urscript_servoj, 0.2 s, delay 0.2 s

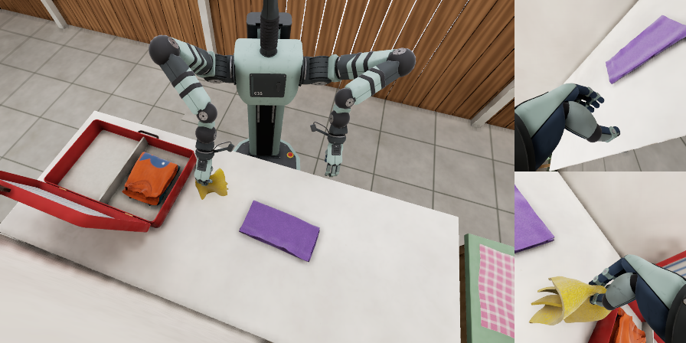R joints 146 25 30 118 44 4 3, 509 -214 166, -3 2 -100, 97 -24 -3, 5, tips 2 21 104, 18 37 104, 5 41 106, -10 41 104. L joints 146 55 44 137 60 14 -16, 431 242 164, 0 0 -100, -100 0 0, 50, tips 12 -8 104, 18 -71 105, 3 -71 105, -11 -71 102. Torso joints 686. Base. Camera 968 -15 1082, -48 -2 -87, -3 100 0
servoj([2.5439, 0.4389, 0.5163, 2.0609, 0.7621, 0.0785, 0.0522]) # right
rq_move(240) # right
set_thumb([0.002, 0.021, 0.104]) # right
set_index([0.018, 0.037, 0.104]) # right
set_middle([0.005, 0.041, 0.106]) # right
set_ring([-0.010, 0.041, 0.104]) # right
servoj([2.5512, 0.9637, 0.7597, 2.3899, 1.0557, 0.2418, -0.2842]) # left
rq_move(97) # left
set_thumb([0.012, -0.008, 0.104]) # left
set_index([0.018, -0.071, 0.105]) # left
set_middle([0.003, -0.071, 0.105]) # left
set_ring([-0.011, -0.071, 0.102]) # left
set_torso([0.686])
set_base([0.000, 0.000, 0.0000])

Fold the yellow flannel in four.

servoj([2.6100, 0.4360, 0.5287, 2.2588, 0.8212, 0.1095, 0.2376]) # right
rq_move(254) # right
set_thumb([0.014, 0.047, 0.096]) # right
set_index([0.016, 0.027, 0.099]) # right
set_middle([0.004, 0.032, 0.102]) # right
set_ring([-0.009, 0.036, 0.101]) # right
rq_move(96) # left
set_base([0.000, 0.000, 0.0001])
